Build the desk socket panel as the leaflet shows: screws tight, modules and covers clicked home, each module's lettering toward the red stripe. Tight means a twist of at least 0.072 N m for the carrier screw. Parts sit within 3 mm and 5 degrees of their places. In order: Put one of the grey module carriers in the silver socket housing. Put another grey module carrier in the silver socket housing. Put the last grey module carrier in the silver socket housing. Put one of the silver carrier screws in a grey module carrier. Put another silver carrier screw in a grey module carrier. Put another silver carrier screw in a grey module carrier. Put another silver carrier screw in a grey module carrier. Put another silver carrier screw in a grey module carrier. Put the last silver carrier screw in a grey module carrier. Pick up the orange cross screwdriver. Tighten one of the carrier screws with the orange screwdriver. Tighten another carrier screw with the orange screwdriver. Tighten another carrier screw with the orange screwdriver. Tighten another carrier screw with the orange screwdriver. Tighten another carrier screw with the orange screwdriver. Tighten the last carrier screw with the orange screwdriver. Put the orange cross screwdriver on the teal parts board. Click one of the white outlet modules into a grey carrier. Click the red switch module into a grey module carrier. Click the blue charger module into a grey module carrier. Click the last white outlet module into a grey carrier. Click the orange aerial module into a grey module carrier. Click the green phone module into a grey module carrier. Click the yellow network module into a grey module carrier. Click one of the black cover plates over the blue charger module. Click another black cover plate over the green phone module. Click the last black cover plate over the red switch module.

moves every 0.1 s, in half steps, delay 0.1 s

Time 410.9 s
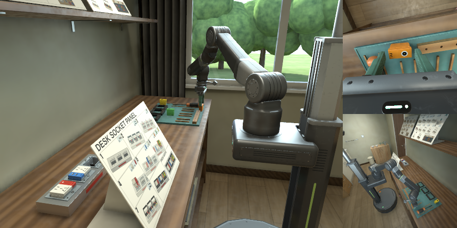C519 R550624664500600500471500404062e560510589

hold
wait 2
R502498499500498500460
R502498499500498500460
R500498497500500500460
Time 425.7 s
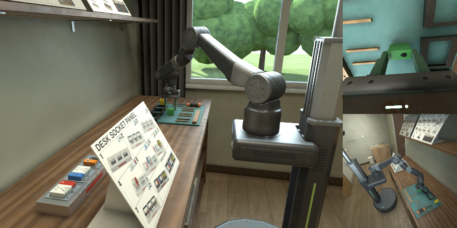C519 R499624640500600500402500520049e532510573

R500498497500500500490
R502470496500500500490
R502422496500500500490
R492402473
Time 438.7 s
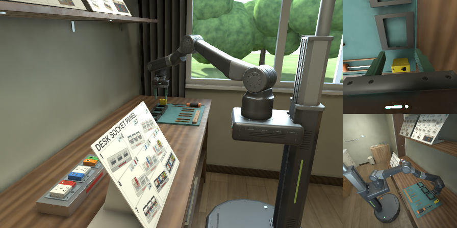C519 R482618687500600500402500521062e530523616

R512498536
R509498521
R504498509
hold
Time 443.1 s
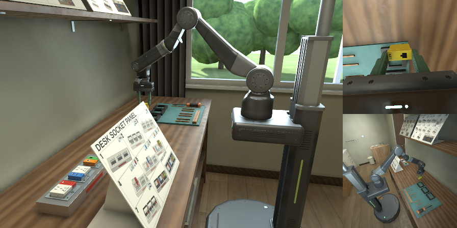C519 R460606605500600501402500521049e522488568

R466498370
R466498370
R467498371
R467498371
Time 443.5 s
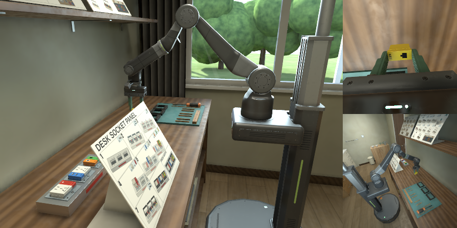C519 R452606576500600501402500521049e519488552

R467498371
R466500370
R464498371
R466498373
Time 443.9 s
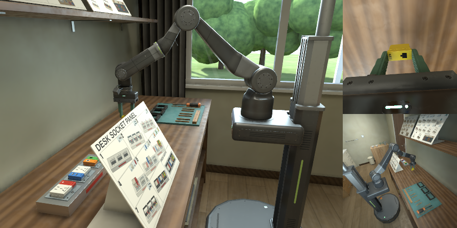C519 R444606548500600501402500521049e517490537

R466498373
R466498373
R467498371
R469498373
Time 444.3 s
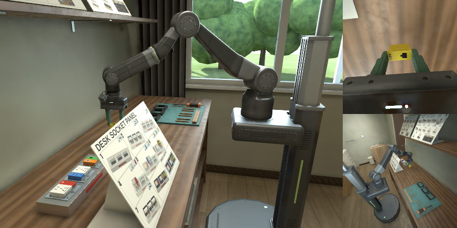C519 R435606515500600501402500521049e514500518

R467500374
R466502373
R471508389
R481520419
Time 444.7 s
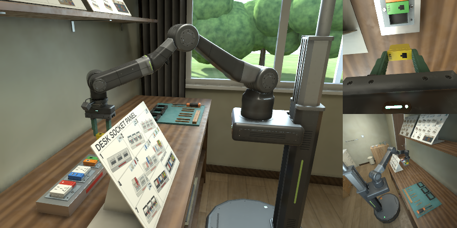C519 R428606490500600501402500521049e512510506

R489520456
R498508484
hold
R502498503
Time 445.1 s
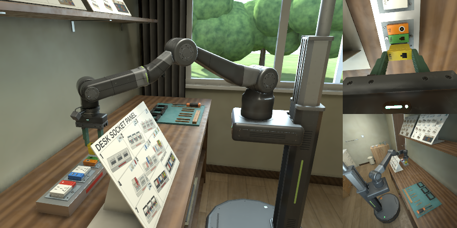C519 R425610478500600500402500521049e510520500

hold
hold
hold
hold
R504496505
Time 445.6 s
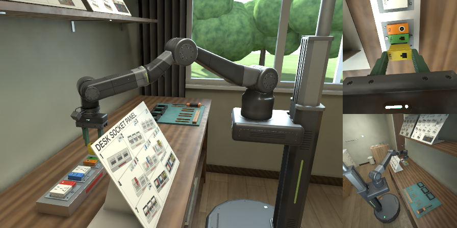C519 R425610478500600500402500521049e510520500

hold
hold
R502498503
hold
hold
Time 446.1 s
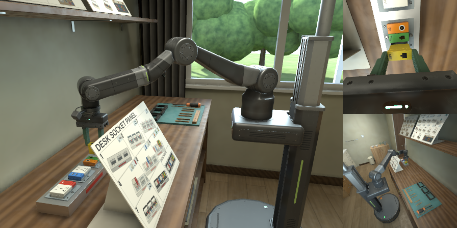C519 R425610479500600500402500521049e510520500

R502506503498500501500
R502516503
R502520503498498501500
R504518502
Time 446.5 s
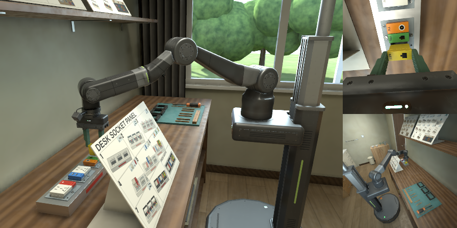C519 R425612479500600500402500521049e510520501

R503514500
R502512499
R502510499
R501508502
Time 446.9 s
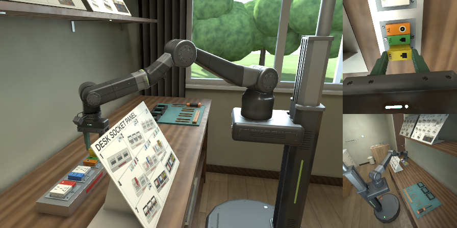C519 R425616479500600499402500520049e510522500

R501510502
R501518502
R501526502
R502528503
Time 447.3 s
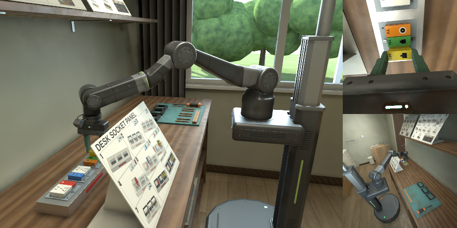C519 R425618479500600499402500520049e509524500

R502524503500500500500
hold
R502510503
hold
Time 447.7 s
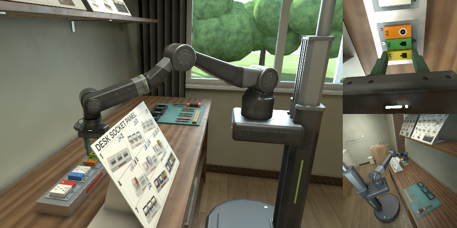C519 R425621479500600499402500520049e509526500

hold
R502520503
R502532503
R502534503
hold
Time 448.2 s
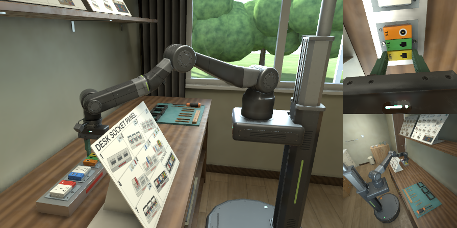C519 R425622479499600499402499520049e508527500

R502518503
R502506503
R502498503
R502492503
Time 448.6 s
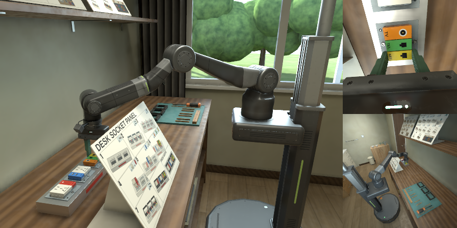C519 R425622479499600499402500520049e508527500

R502490503
hold
hold
R502490503500500500510
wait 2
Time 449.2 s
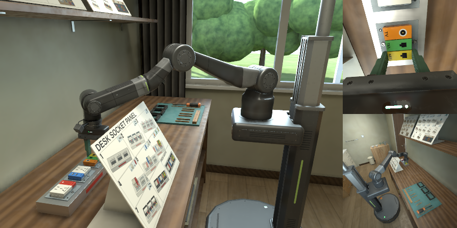C519 R425622479499600499402500520049e509526500

hold
hold
hold
hold
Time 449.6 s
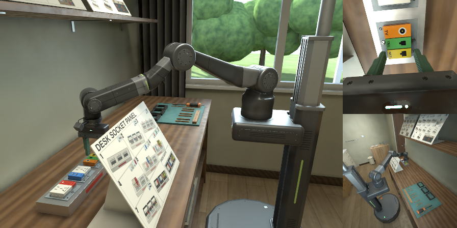C519 R425621479499600499402499520059e509525500

hold
hold
hold
R501484502500500500535
R504472509
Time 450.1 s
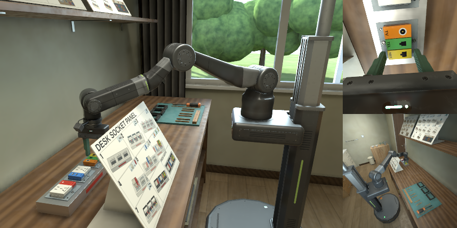C519 R425620479500600499402500520059e509525500

R516464548
R528466592
R535474619
R538490629
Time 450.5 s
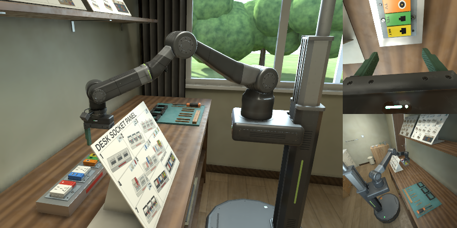C519 R429614493499600499402499520094e510514506

R541498632
R541500632
R541498632
R539498634
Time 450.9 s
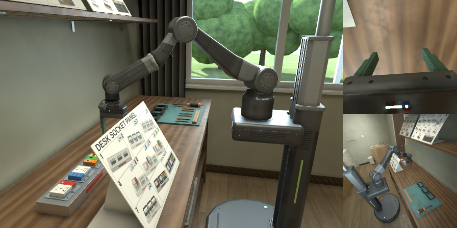C519 R438614522499600499402500520094e512501521

R539498634
R538498632
R540498631
R540498631
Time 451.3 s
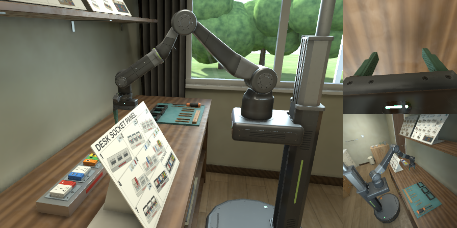C519 R446614551499600499402500520094e514494537

R538498632
R539498634
R541500632502500499500
R540500631
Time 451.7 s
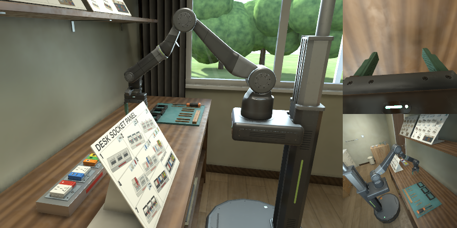C519 R454614580500600499402500520094e516491553

R540498631
R540498631
R540498631
R538498629
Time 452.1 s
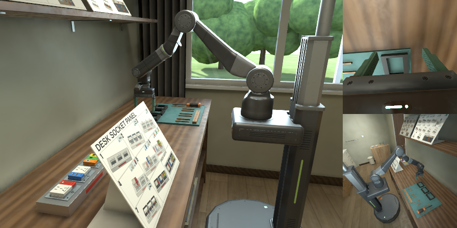C519 R464614613500600499402500520094e521493575

R537498630
R540500631
R540498631
R538498629
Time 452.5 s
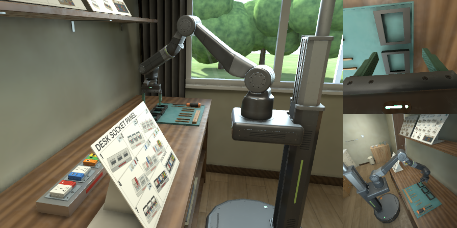C519 R471614639500600499402500520094e524497587

R538500629503500500500
R537506625
R533528609
R526550583
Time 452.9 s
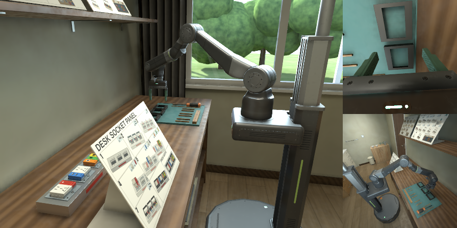C519 R479615667500600500402500520094e528506603

R515548546
R505530514
R500512497
hold
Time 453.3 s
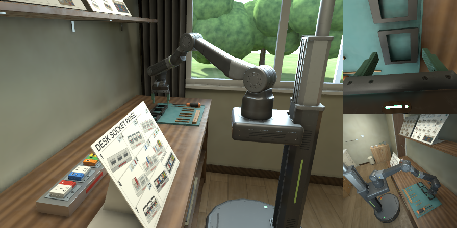C519 R481625676500600500402500520094e528517612

R500498497
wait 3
R502498496
R501498494
hold
hold
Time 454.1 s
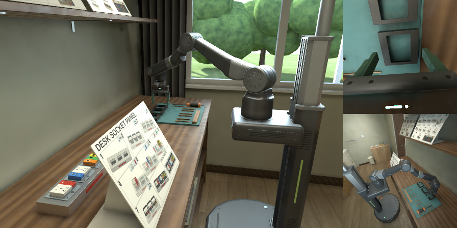C519 R481625676500600500402500520094e528517611

hold
R502512496
R502524496
R502528496
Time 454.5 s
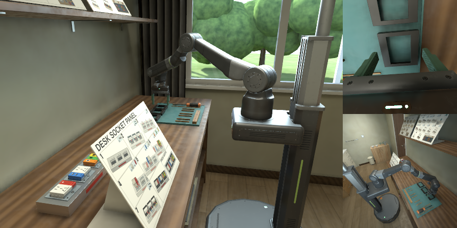C519 R481628675500600500402500520094e528519612

R502522499
R502510499
hold
hold
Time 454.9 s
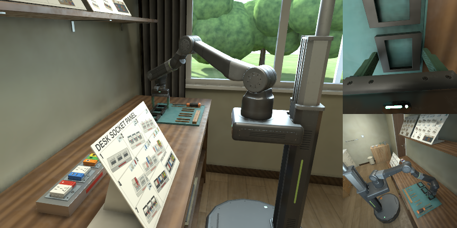C519 R481631675500600500402500520094e527521612

R500498497500500500460
R500498497500500500460
R502498499500500500460
R502498499500500500460
R502498499500500500490
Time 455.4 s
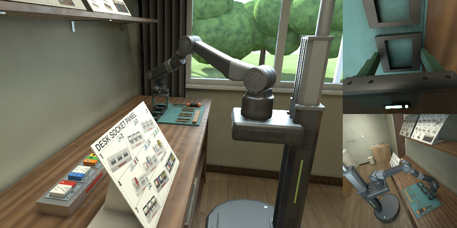C519 R481631675500600500402500520085e527521612

R500498497500500500490
R500488497500500500490
R503472498
R503450498
R502434499
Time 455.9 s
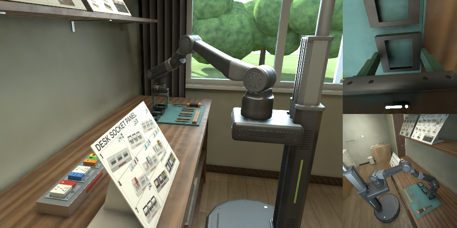C519 R481628675500600500402500520085e527520612

R500434497
R500450497
R502470499
R502486499
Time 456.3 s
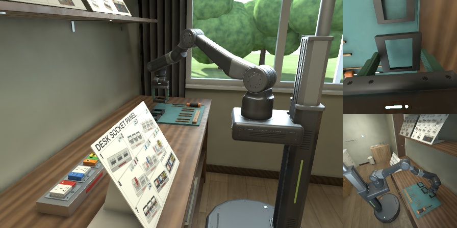C519 R481616675500600500402500520085e530512610

hold
hold
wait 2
B500504500
B500515500
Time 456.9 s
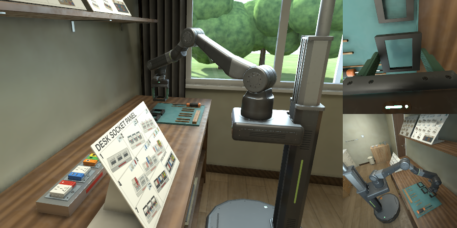C519 R481614675500600500402500520085e530511610

B500530500
B501544500
B501553500
B501556500
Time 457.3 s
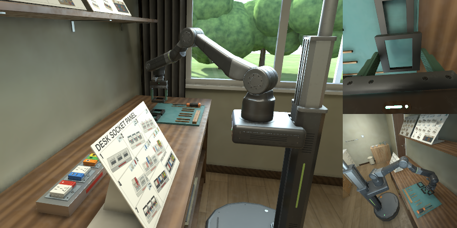C519 R479615664500600500402500520085e527511598

B500554500
B500547500
B500536500
B500521500
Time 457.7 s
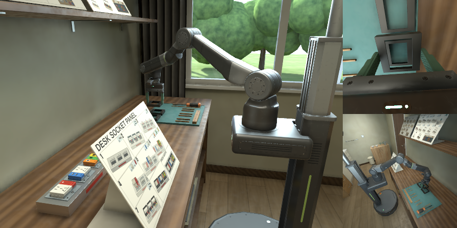C519 R474614640500600500402500520085e522511575

hold
hold
hold
hold
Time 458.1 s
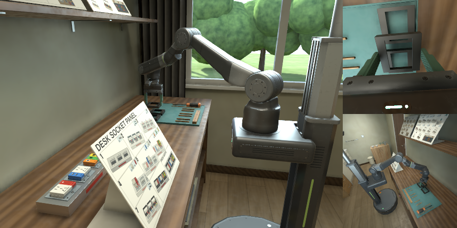C519 R473615636500600500402500520085e521511570

R501496494
hold
hold
hold
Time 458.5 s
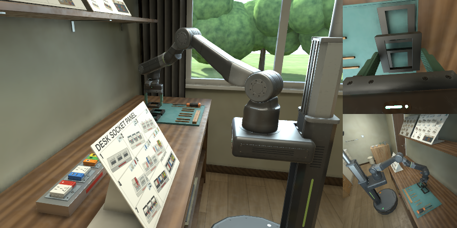C519 R473614636500600500402500520085e521511570

R498498484
R493498468
R485496441
R477494417
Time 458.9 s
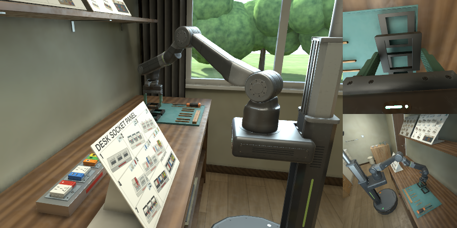C519 R471615631500600500402500520085e521510568

R471496393
R468496379
R466496373
R465496371
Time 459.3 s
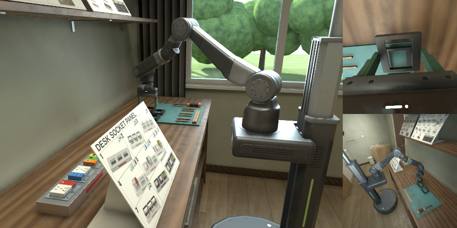C519 R464614607500600500402500520085e517501556

R466498373
R466496373
R466496373
R466496373
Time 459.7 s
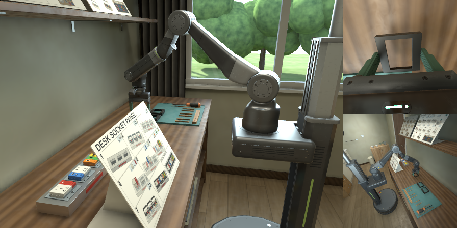C519 R456614579500600500402500520085e513494540

R466498373
R464496374
R464498374
R464498374
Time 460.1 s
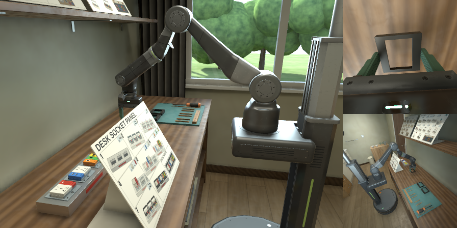C519 R448614551500600500402500520085e510491524

R467498374
R467496374
R467498374
R465498375
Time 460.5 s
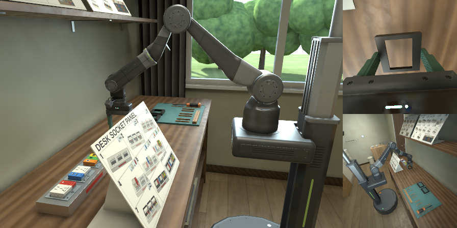C519 R440614520500600500402500520085e506492504

R464496374
R465496375
R465498375
R465498375
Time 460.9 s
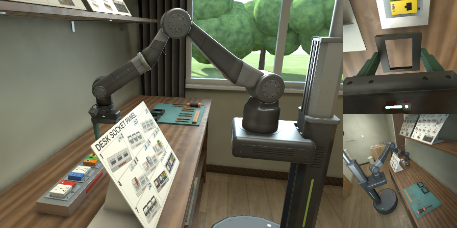C519 R432613496500600500402500520085e505496492

R467498374
R467496377
R467498377
R467502381
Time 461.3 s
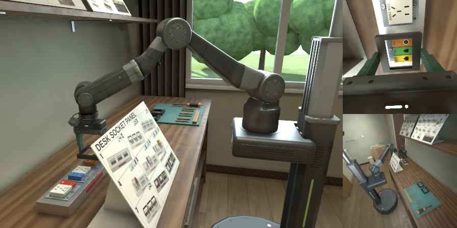C519 R423613464500600500402500520085e503507473

R474512407
R483520438
R493514470
hold
